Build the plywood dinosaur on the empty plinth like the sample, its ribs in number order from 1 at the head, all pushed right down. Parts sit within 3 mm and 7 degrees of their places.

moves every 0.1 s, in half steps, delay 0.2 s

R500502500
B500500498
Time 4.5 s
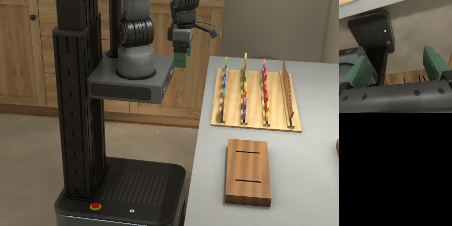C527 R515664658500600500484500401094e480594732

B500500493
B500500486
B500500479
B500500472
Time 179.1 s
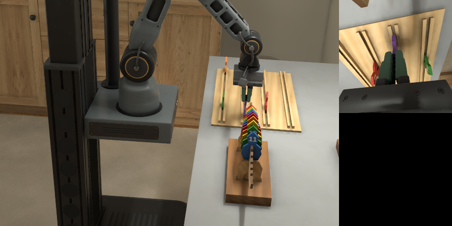C527 R568697666500600501401500512006e502596671

R494412482498494501500
R493430460498482501500
R491450440500472500500
R488464427500468500500
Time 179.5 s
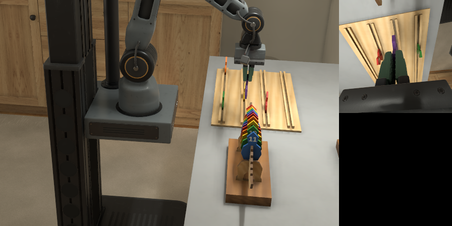C527 R567678662500600501400500505006e492594671

R487468428498468501500
R489476441498470501500
R493482453500472500500
R492484449500470500500
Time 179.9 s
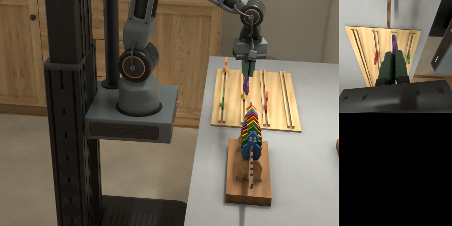C527 R565671649500600501401500484006e489593670

R491480437500470500500
R488478429498468501500
R489476424497466500500
R486474416499464498500
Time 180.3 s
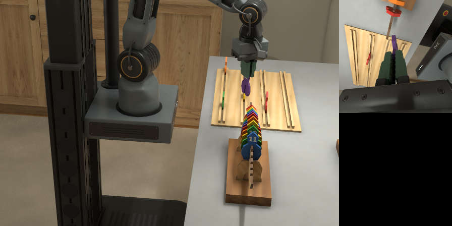C527 R563666635499600501408500460006e489593668

R485474412500464500500
R485474409498466501500
R485476409498468501500
R486482423498466501500
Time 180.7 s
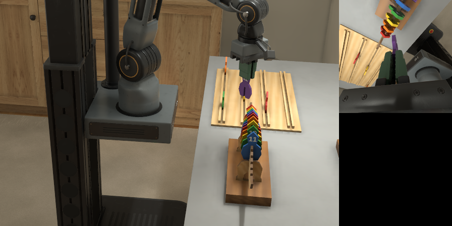C527 R560661618500600501420500440006e491594665

R490488438500466500500
R492490442499468498500
R490496435499470498500
R486498423498468501500
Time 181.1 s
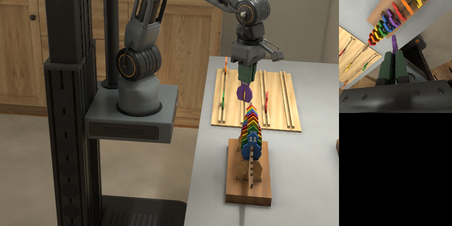C527 R557656602499600501438500422006e495595659

R486502413498466501500
R486504416500464500500
R486506423500466500500
R488510429497466500500
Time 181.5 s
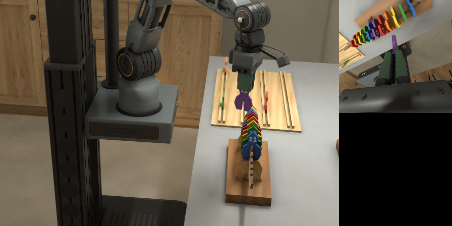C527 R554656583499600501462501407006e500600647

R490514433497468500500
R491514444500476500500
R493512460500484500500
R496506481
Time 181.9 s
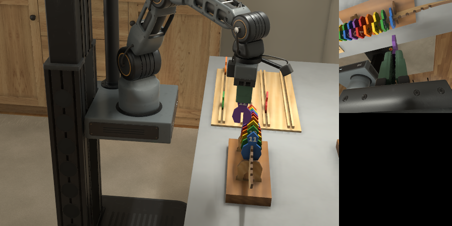C527 R552657570499600500482500402006e503604640

R499502496
hold
hold
hold
R498502501500498500500
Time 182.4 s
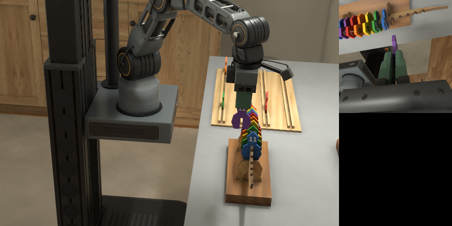C527 R551658566499600500487500401006e504606636

R500502503
hold
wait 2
R510514497
R523528498
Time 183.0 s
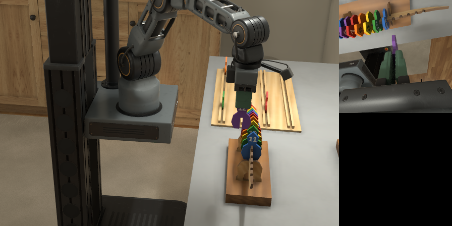C527 R551658566499600500488500401006e504606636

R535548497
R539560496501500502500
R531560495
R518552497
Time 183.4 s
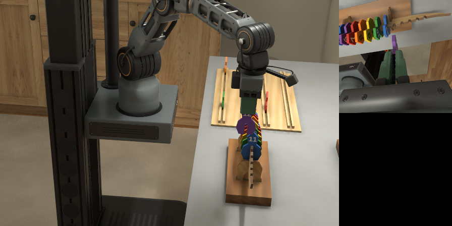C527 R556663566499600500488500401006e507608634

R504540499
R500536500
R500534500
R500532500
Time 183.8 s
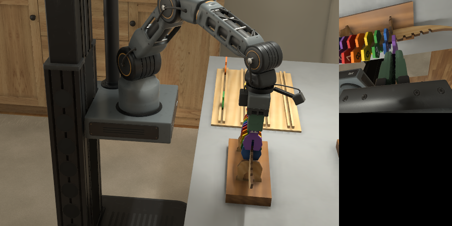C527 R560675565498600501488501401006e511612631

R498532501
R500532500
R500528500
R500522500
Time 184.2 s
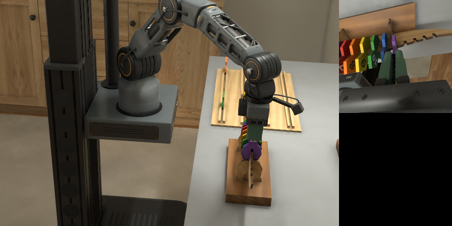C527 R560682565498600501488501401006e511613630

hold
hold
R500506500
hold
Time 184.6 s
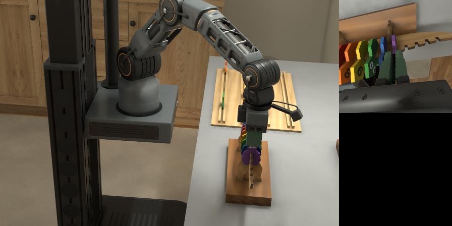C527 R560685565499600500488500401006e512613630

R500506500500500500510
R500506500500500500504
hold
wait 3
R500498500
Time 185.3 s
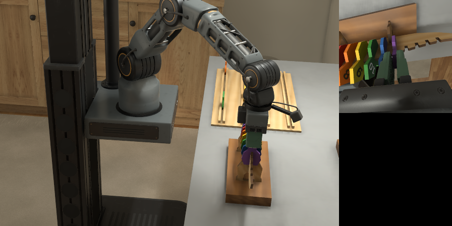C527 R560686565499600501488500401009e512613630

R500484500
R500464503
R501444512500504500500
R507436527500510500500
R514456559500522500500
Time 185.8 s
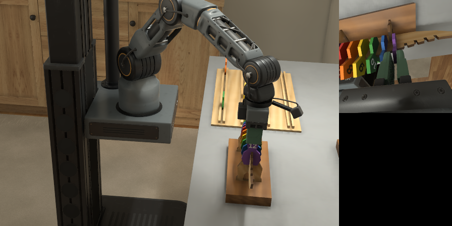C527 R560682565499600500488500401009e511612631

R521484589500532500517
R526500603500534500500
R527502604501534502500
R523504592501534502500
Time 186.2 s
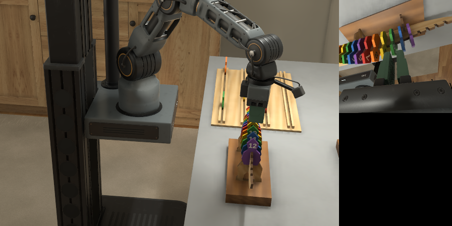C527 R563672580499600500470500405009e508604643

R519504580500532500500
R518510576502532499500
R519514577502532499500
R519518573500530500500
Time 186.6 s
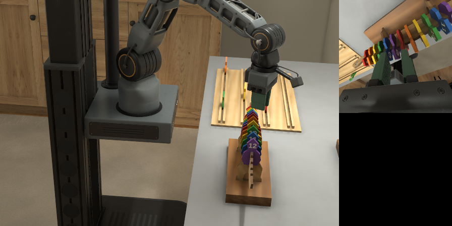C527 R568672598498600500450499414026e506601650

R515518568500530500500
R519526580500532500500
R524530594502532499500
R524534601502534499500
